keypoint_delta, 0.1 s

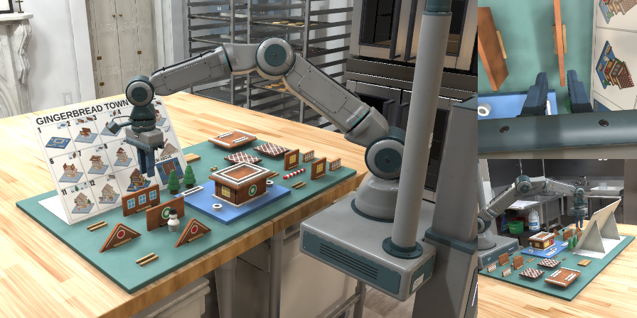R -250 518 1208, 1 100 0, -72 1 70, 22. Base. Camera 1547, 0 37 93, 100 0 0

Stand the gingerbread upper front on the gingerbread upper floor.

R492516498498501500498500500 B500500500
